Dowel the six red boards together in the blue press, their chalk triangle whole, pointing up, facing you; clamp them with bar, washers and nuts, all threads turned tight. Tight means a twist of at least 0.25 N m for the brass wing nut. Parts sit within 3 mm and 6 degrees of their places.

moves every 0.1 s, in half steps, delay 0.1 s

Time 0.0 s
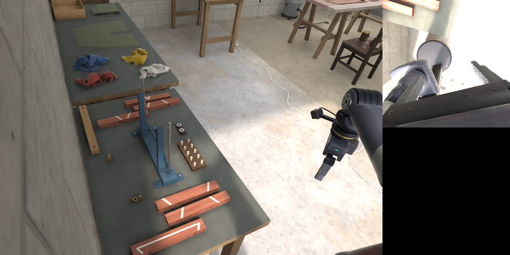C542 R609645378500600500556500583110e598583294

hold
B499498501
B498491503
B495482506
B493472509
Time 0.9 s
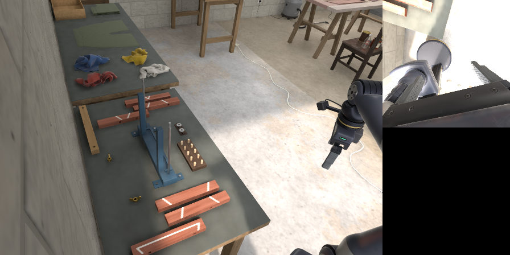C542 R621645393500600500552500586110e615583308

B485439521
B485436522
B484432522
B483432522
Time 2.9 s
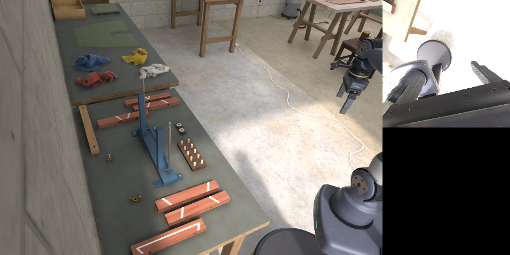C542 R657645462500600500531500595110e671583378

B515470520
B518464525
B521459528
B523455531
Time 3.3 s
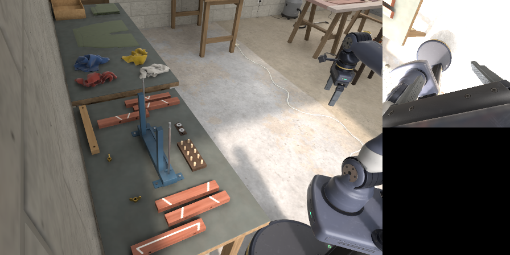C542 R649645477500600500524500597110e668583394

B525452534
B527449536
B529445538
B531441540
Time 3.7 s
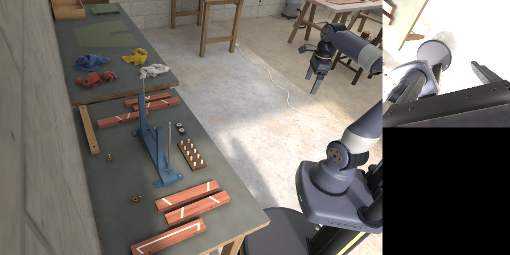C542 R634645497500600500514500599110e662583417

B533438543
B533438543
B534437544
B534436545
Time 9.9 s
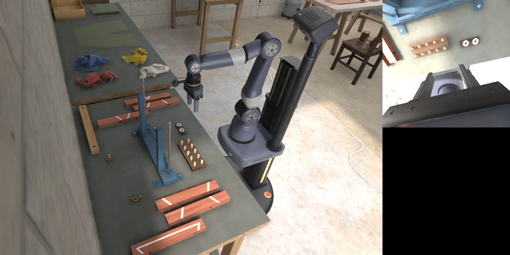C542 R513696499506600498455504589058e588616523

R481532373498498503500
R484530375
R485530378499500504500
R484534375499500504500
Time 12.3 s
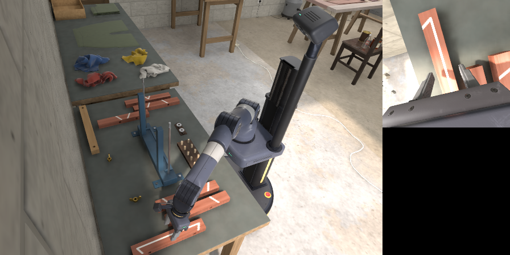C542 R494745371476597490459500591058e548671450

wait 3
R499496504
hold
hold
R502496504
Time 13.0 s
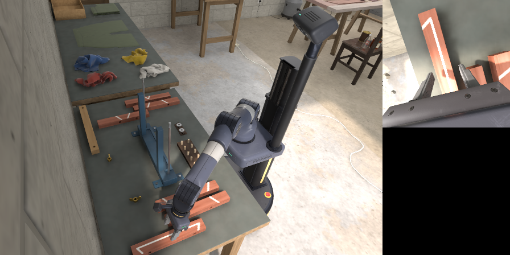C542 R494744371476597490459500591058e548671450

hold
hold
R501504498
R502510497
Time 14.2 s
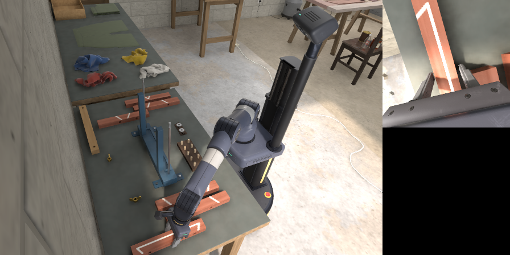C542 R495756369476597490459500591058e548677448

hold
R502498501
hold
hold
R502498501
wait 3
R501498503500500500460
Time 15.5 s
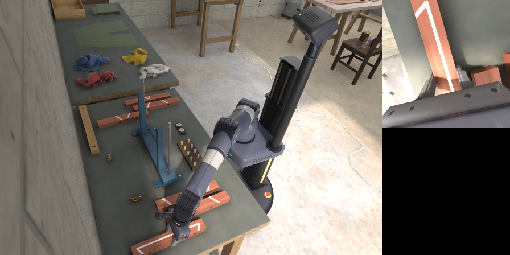C542 R495756369476597490459500591044e548677447

R501498503500500500490
R501492503500500500490
R501484503
R502466501
R501446503
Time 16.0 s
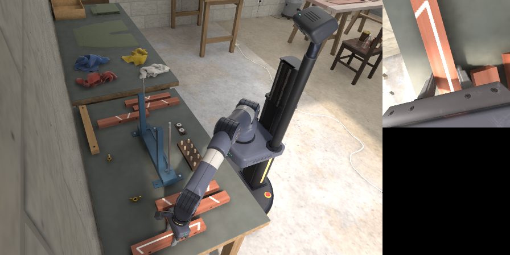C542 R495753369477597490459499591044e548676448

R498424511493506500500
R495406526482514498500
R493392541472518496500
R492386552467522495500
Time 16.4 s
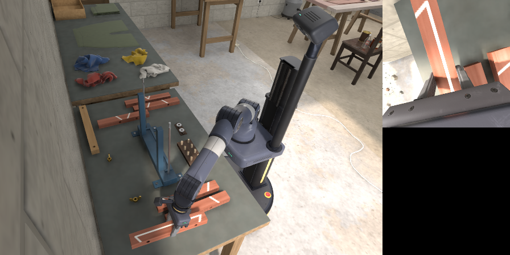C542 R494735373477595480467511594044e550659457

R493384558466524497500
R494386563465524499500
R495388566464524500500
R496388569463524502500
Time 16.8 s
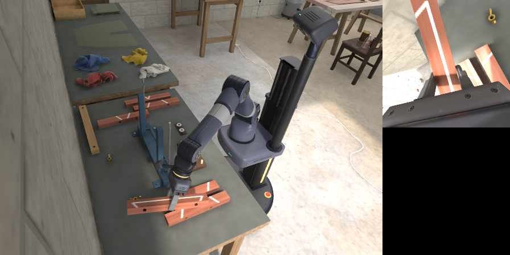C542 R492710386472588460484537592044e556636477

R495390570462524504500
R492390574461524505500
R491390576461526505500
R492392578461526505500
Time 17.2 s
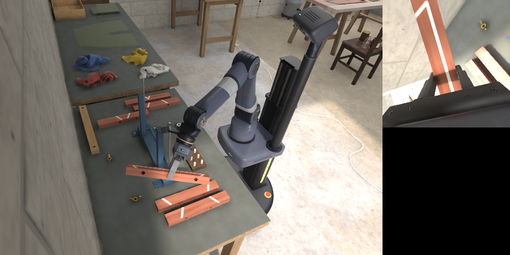C542 R490686401461572443499562579044e567623498

R487394582460526507500
R484396587457528510500
R479408591459530511500
R473418600459532511500
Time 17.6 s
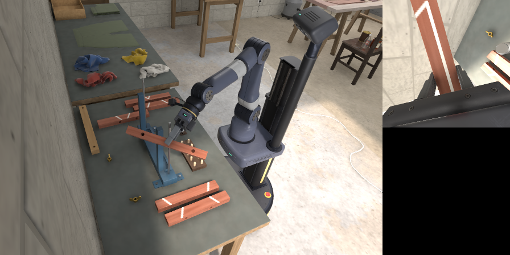C542 R486665420443549434509583555044e581617515

R464434610462534511500
R455454616465538510500
R448472619466542511500
R444486621468544512500
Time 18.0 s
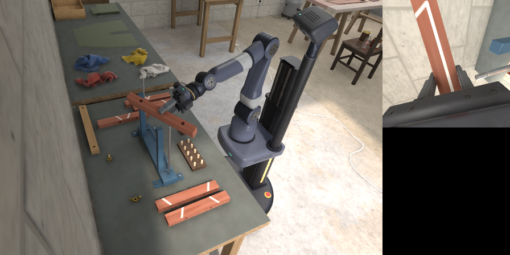C542 R477653444422526443513596526044e591616525

R443500623471544512500
R443514623472546513500
R449534610477546516500
R463560586485540516500
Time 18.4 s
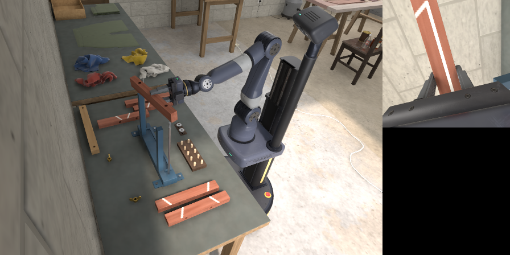C542 R466656470406508468507600502044e590616524

R478574555494530513500
R494572524502520508500
R500560507504510505500
R501538498
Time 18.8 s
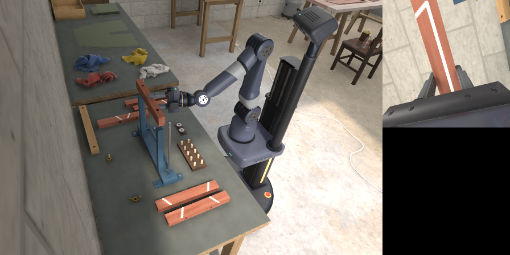C542 R463671477401500484500600500044e580617518

R501516498
R500506500500500500500
hold
hold
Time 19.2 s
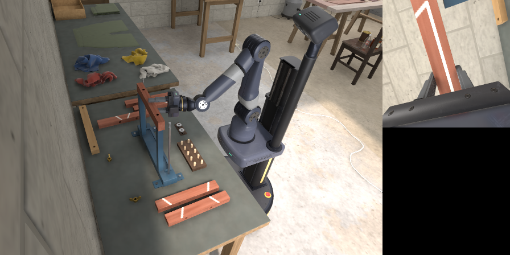C542 R463673477401500484500600500044e578617517

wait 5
R498502503
R497504508
R496508509498500499500
R497510508
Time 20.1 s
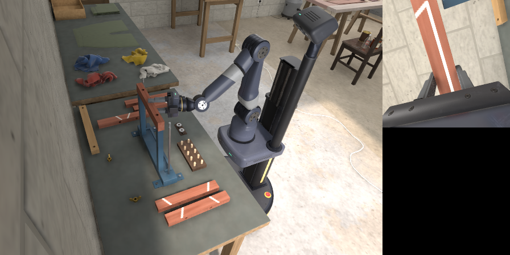C542 R463674478401500484500600500044e577617517

R498510506
R501506503
hold
hold
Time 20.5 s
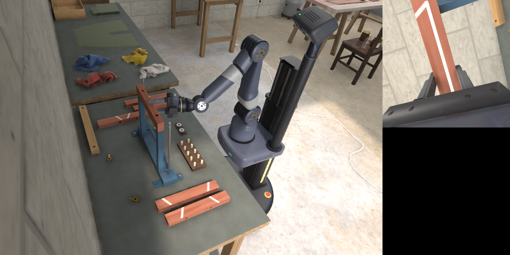C542 R462676479401501484501600500044e576617517

R500500500500500500510
hold
hold
hold
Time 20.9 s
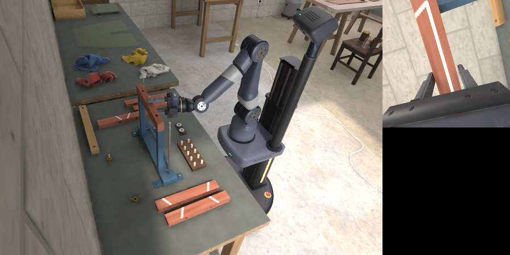C542 R462676479401501484501600500054e576617517

R503500502
R509500504
R520498506
R533498507
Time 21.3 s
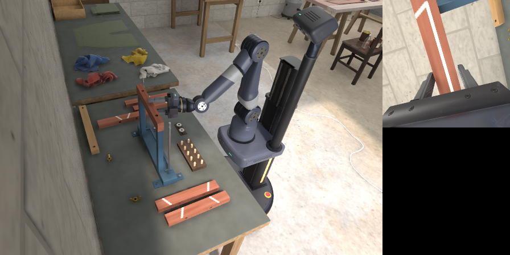C542 R464676479401501484501600500054e578617517

R536496507502496494500
R527492506503490485500
R511492505504486476500
R499492502506482468500
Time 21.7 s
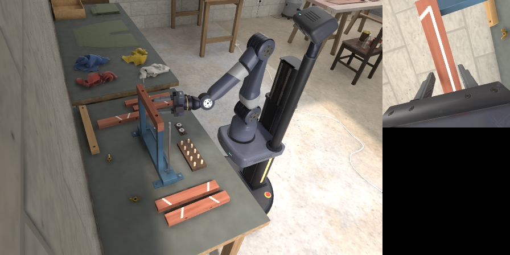C542 R470675480403508479508600501054e588616523

R492494502509480461500
R489496502513482454500
R487496501517484452500
R487494501518486450500
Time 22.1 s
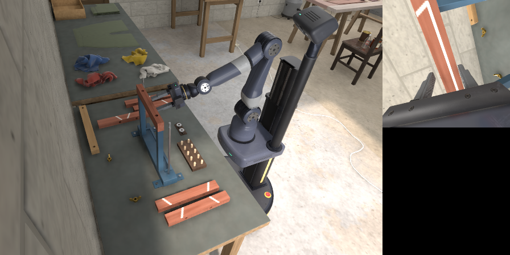C542 R468673480413538468536592512054e592616524

R485494505520490448500
R486494503521492447500
R489494502523494443500
R492492502526496443500
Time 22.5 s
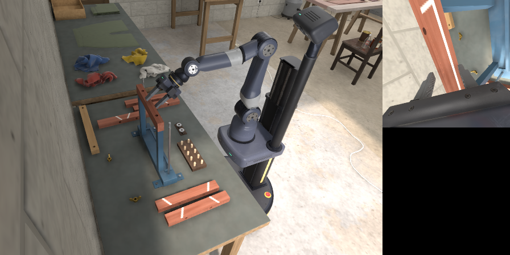C542 R465672481437572471567569528054e580617521

R494492501524498444500
R496492499524498444500
R496494499524498449500
R498496499523500453500
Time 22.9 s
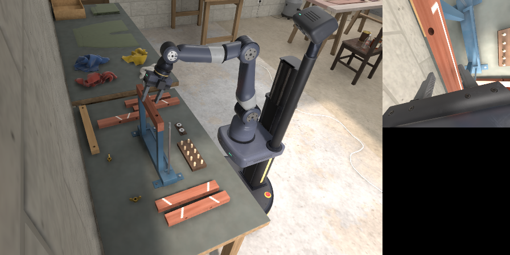C542 R463670481473595486587531539054e558622513

R501502498521500461500
R503514499514500471500
R503526499509500482500
R503534499
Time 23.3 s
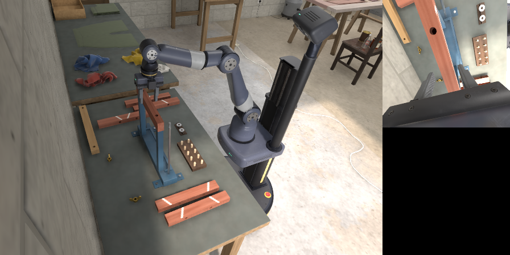C542 R463672481498600499591502541054e543630508

R503532499501500498500
R503522502
R502512501
hold
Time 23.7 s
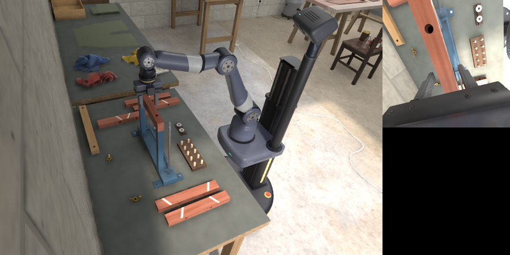C542 R463678480500600500591500541054e544630508

hold
hold
R502498501500500500460
R502498501500500500460
R502498501500500500460
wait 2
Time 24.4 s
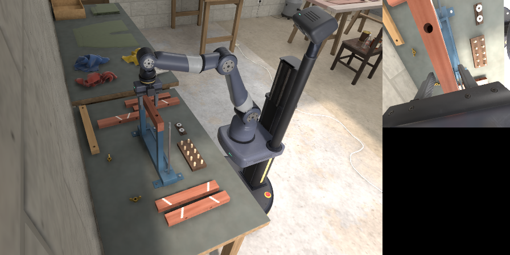C542 R463678480500600500591500541049e544630507

R501500503500500500460
R501500503500500500460
hold
R502498501
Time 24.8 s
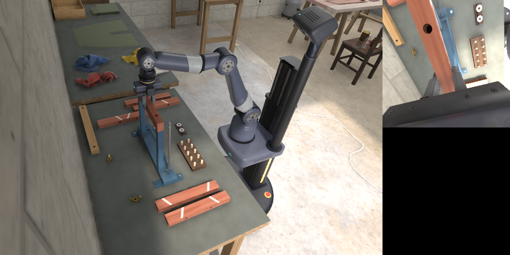C542 R463678480500600500591500541028e544630508

hold
R502496501
R502490501
R507486504
R518484509
R532486516
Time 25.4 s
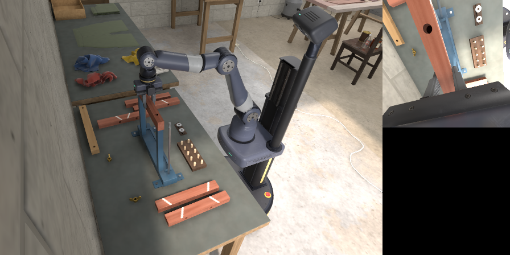C542 R465676481500600500591500541028e545629508

R551490524
R547514523
R526550512
R505582503
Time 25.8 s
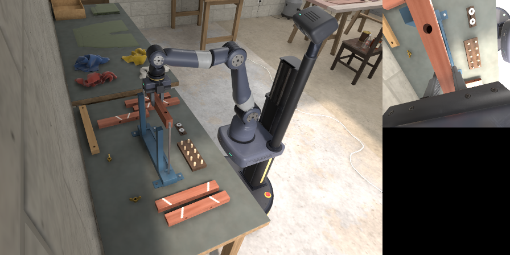C542 R473681485500600500591500541028e554624511

R500598500
R500604500
R498606499
R498606499
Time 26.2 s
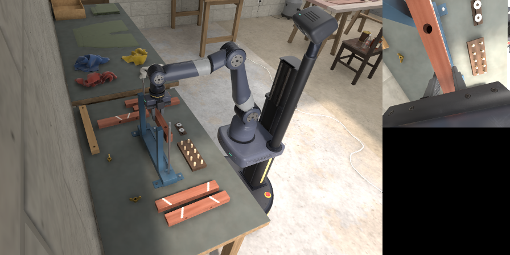C542 R472703484500600500591500541028e551625511

R498608499
R498602499
R497596501
R497586501
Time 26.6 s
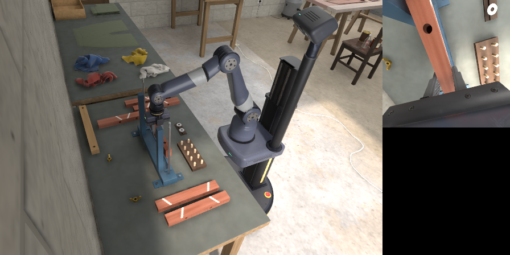C542 R472727484500600500591500541028e544630508

R497568501
R498548499
R498530499
R500514500
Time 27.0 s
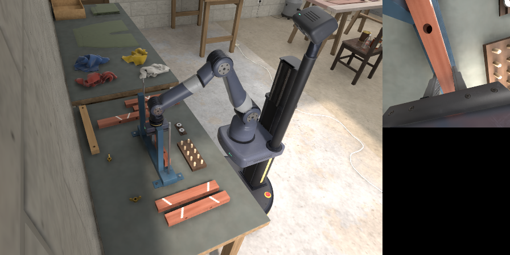C542 R471739484500600500591500541028e539633506

hold
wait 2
R502498501
R500500500
R498502499
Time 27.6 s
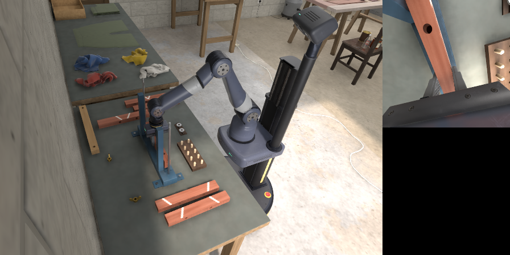C542 R471740484500600500591500541028e538634506

R494504498
R496508499
R500508500
R502508501
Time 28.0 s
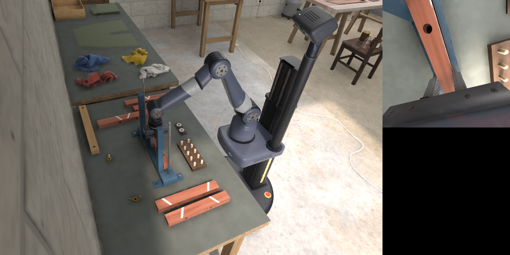C542 R470742483500600500591500541028e537635506

R500508500
R500508500
R500504500
R500504500
